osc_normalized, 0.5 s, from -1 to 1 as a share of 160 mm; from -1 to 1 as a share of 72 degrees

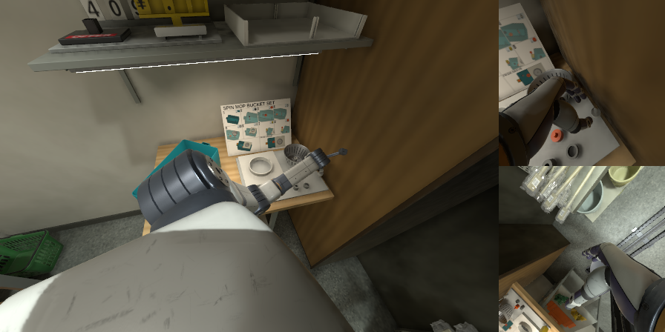R 304 -328 214, 33 86 -40, 19 -47 -86, 96, tips 15 -12 123, 21 106 124, 4 106 125, -13 107 122, -28 104 102. L 670 396 101, 38 -17 -91, -42 -91 0, 40, tips 15 -19 125, 23 -74 125, 6 -74 125, -10 -41 66, -21 -39 59. Base. Head 62 49. Camera 86 68 753, 31 58 -76, 88 -47 0

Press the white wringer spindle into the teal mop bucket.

[0.000, 0.000, 0.000, 0.000, 0.000, 0.000, -1.00, 0.000, 0.000, 0.000, 0.000, 0.000, 0.000, 0.000, 0.000, 0.000, 0.000, 0.000, 0.000, 0.000, 0.000, 0.000, 0.118, -0.055, -0.269, 0.000, 0.000, 0.000, 0.17, 0.000, 0.000, 0.000, 0.000, 0.000, 0.000, 0.000, 0.000, 0.000, 0.000, 0.000, 0.000, 0.000, 0.000, 0.000, 0.000, 0.000, 0.000, 0.000, 0.000]
